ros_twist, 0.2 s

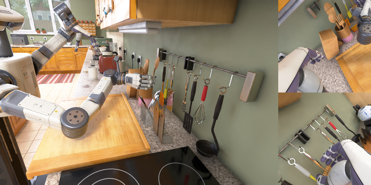R 745 -159 223, 99 10 -6, 11 -99 9, 29, tips 15 25 124, 21 69 125, 4 69 125, -13 69 122, -27 71 109. L 420 99 338, 0 0 -100, -100 0 0, 96, tips 15 12 123, 21 -106 124, 4 -106 125, -13 -107 122, -28 -104 102. Base. Camera 466 -865 439, 27 89 -37, 96 -28 3

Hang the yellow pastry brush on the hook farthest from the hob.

right_twist: {linear: {x: -0.160, y: -0.009, z: 0.021}, angular: {x: 0.00, y: 0.00, z: 0.00}}
right_gripper: {position: 0.029}
right_thumb: {thumb_x: 0.000, thumb_y: 0.000, thumb_z: 0.000}
right_index: {index_x: 0.000, index_y: 0.000, index_z: 0.000}
right_middle: {middle_x: 0.000, middle_y: 0.000, middle_z: 0.000}
right_ring: {ring_x: 0.000, ring_y: 0.000, ring_z: 0.000}
right_little: {little_x: 0.000, little_y: 0.000, little_z: 0.000}
left_twist: {linear: {x: 0.000, y: 0.000, z: 0.000}, angular: {x: 0.00, y: 0.00, z: 0.00}}
left_gripper: {position: 0.096}
left_thumb: {thumb_x: 0.000, thumb_y: 0.000, thumb_z: 0.000}
left_index: {index_x: 0.000, index_y: 0.000, index_z: 0.000}
left_middle: {middle_x: 0.000, middle_y: 0.000, middle_z: 0.000}
left_ring: {ring_x: 0.000, ring_y: 0.000, ring_z: 0.000}
left_little: {little_x: 0.000, little_y: 0.000, little_z: 0.000}
cmd_vel: {linear: {x: 0.000, y: 0.000}, angular: {z: 0.00}}
